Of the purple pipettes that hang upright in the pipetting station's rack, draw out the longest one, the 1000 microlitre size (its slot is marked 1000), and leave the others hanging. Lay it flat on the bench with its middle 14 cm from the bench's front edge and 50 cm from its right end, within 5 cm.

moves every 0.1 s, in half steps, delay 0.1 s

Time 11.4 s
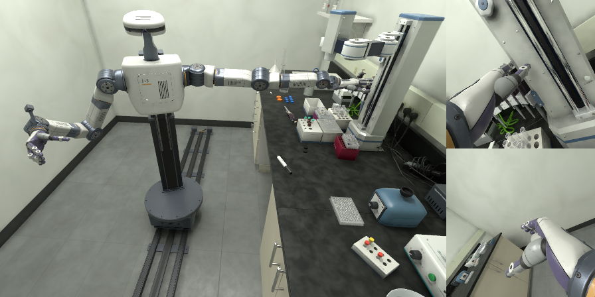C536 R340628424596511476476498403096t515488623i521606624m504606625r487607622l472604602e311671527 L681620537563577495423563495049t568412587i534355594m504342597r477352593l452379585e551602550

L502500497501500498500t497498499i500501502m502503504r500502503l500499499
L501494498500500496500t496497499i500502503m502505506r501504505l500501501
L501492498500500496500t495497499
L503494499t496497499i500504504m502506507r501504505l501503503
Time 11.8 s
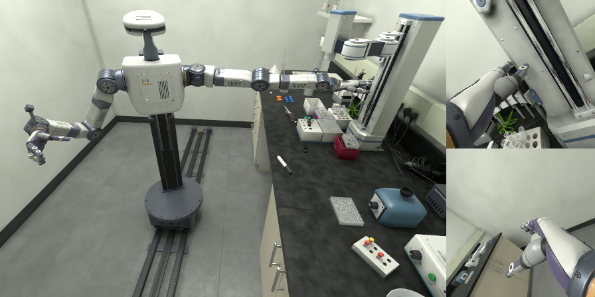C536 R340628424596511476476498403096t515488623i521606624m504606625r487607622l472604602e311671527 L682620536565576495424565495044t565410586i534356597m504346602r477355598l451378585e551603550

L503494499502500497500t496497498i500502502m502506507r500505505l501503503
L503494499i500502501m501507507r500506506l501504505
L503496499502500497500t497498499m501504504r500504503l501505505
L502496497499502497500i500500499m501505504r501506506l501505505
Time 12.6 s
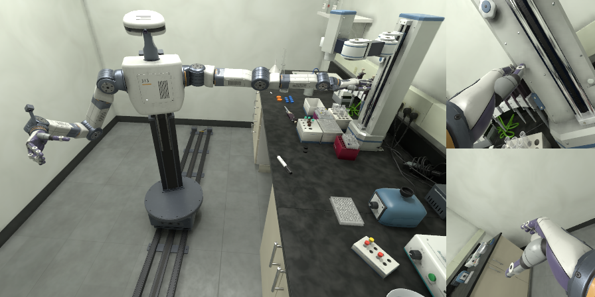C536 R340628424596511476476498403096t515488623i521606624m504606625r487607622l472604602e311670527 L683618537568573495427568494028t559406584i533365606m504360614r479368610l454388594e551600548

L501494498501502498500i500496496m502505503r501504503l501503502
L501494498500502496500i500497497m502504503l501503502e499508506
L501492498i500499498m502503502r500504503l501503502e499510506
L501492498500500496500t500501500i499501500r500503502l500502502e500508504
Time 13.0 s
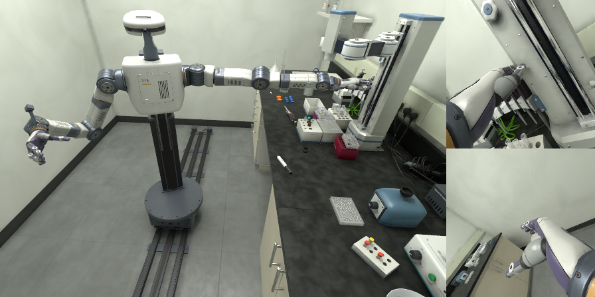C536 R340628424596511476476498403096t515488623i521606624m504606625r487607622l472604602e311671527 L683617537569572494428569495027t559406584i533364605m503364618r480372613l455392597e551601549

L501492498m502503502r500505503l501505503e499502502
Lm503503501e498500499
Lm503502501r501504502
Li500497497m503502501r501503501l501503502
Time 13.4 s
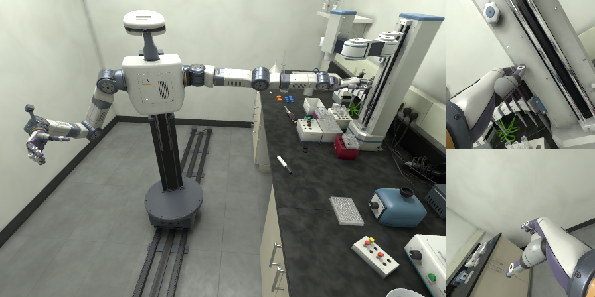C536 R340628424596511476476498403096t515488623i521606624m504606625r487607622l472604602e311671527 L683616537570571494429570494023t559407584i533368609m503369620r480377616l456397600e551601549

Lt507504502i499501500m503493496r499493495l498494496
Li499501500m503492495
L501498498504500498500t506504502i499501499m504491494r499493496l498494496
L500496500t505503501i499500498m504494495
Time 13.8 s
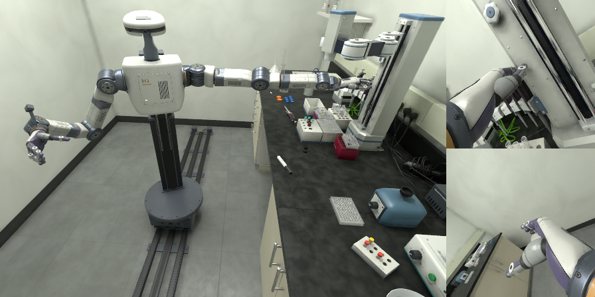C536 R340628424596511476476498403096t515488623i521606624m504606625r487607622l472604602e311671527 L683616536570571495429570494028t565410585i532372612m503363617r479372612l455392597e551601549

L500494504t503502501i499499496e499514513
L497492505i499500497m505498498
L493492508i499499498
L492492509m504500500
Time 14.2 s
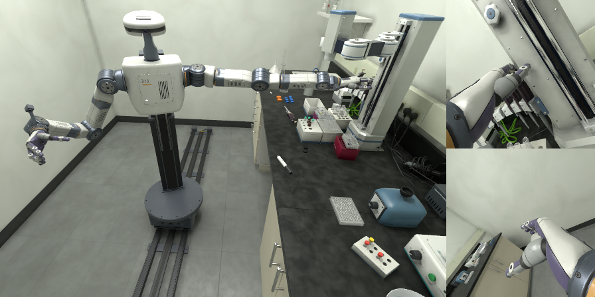C536 R340628424596511476476498403096t515488623i521606624m504606625r487607622l472604602e311671527 L683615537571570496429571495032t569412586i533372608m505359614r479370611l454391596e551605553

L493492508i498499500m503501501
L495492504i498500501
L497492501i497500502m503502501
L497494501
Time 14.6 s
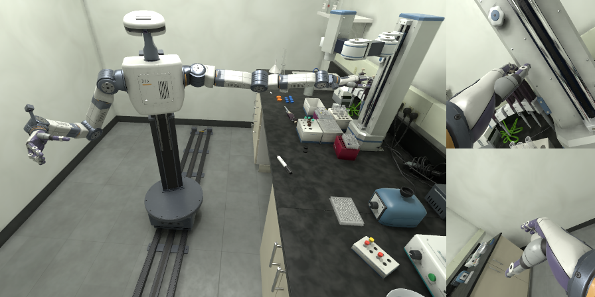C536 R340628424596511476476498403096t515488623i521606624m504606625r487607622l472604602e311671527 L682613538571570496430571495031t569412586i533373609m506361615r479370611l454391596e551607557

L497496501
L497496498i497499500m503500500
hold
L496498495i496498500m503500500
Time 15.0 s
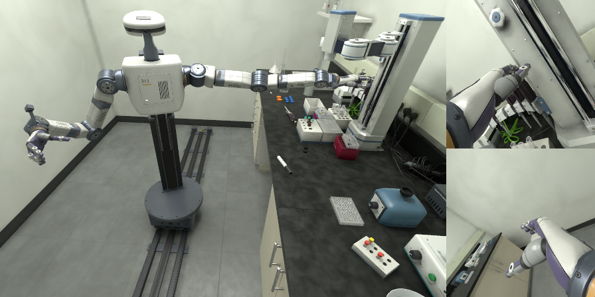C536 R340628424596511476476498403096t515488623i521606624m504606625r487607622l472604602e311671527 L682613538571570496429571496030t569412586i533373611m506362616r479370611l454391596e551608558

L495498497
L495498497i496497499
L497498498
Li496497498m503501501
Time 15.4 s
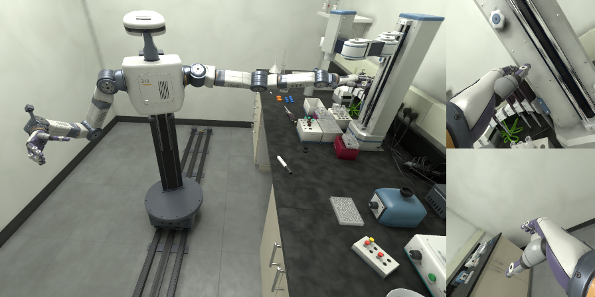C536 R340628424596511476476498403096t515488623i521606624m504606625r487607622l472604602e311671527 L681613537571571496429571495030t569412586i532372612m505362616r479370611l454391596e550608560

hold
L502496501i497498498m504501501
L502496504
L504498505i497497497
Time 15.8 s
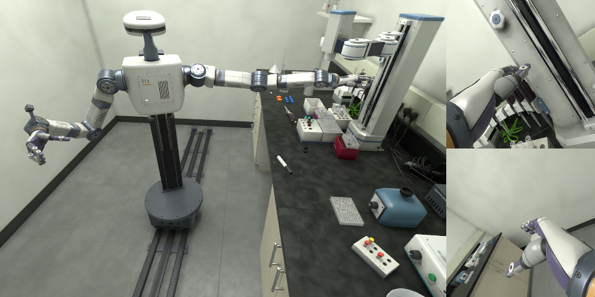C536 R340628424596511476476498403096t515488623i521606624m504606625r487607622l472604602e311671527 L681612537571571496429571495030t569412586i531373611m505362617r479370611l454391596e551608559

L506498506
L506498506m505501501
hold
L501498503m505502500
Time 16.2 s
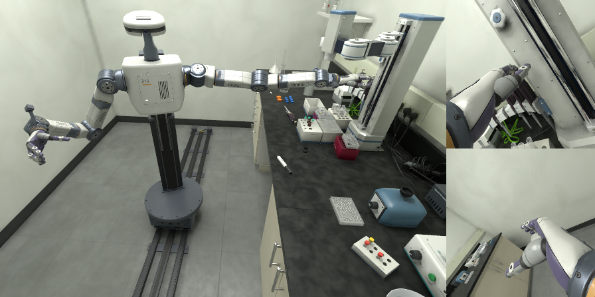C536 R340628424596511476476498403096t515488623i521606624m504606625r487607622l472604602e311671527 L682612538571570496429571496031t569412586i532372610m505362617r479370611l454391596e551607557

L500498500
L497498498
Li497497499
L498498499m505500500
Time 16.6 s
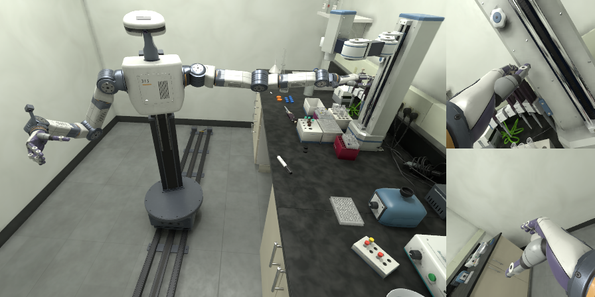C536 R340628424596511476476498403096t515488623i521606624m504606625r487607622l472604602e311671527 L682612538571570496429571496030t569412586i532372610m505363616r479370611l454391596e551607558

hold
Li497498499
hold
L499494502m505500501
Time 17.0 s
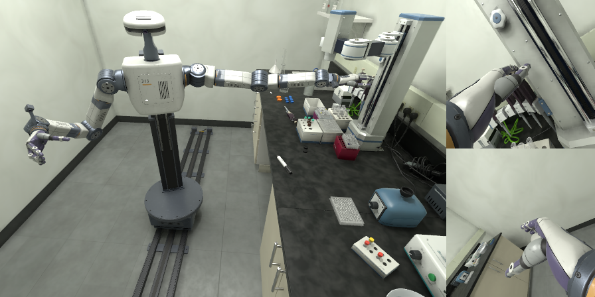C536 R340628424596511476476498403096t515488623i521606624m504606625r487607622l472604602e311671527 L682612538571570496429571496030t569412586i532371610m505363616r479370611l454391596e551607558

L497486501
L496476502
L496472502499500497500
L498468503499500495500
